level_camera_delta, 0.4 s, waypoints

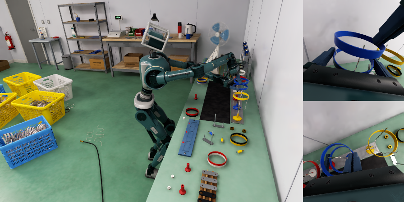R 639 626 1399, 42 87 -27, -50 -2 -87, 3. L 670 687 1440, 71 10 -70, -70 -1 -71, 110. Base. Camera 887, -3 47 88, 100 6 0

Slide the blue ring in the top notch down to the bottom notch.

R500500500500499500497 L500502500499498501490 B500500500
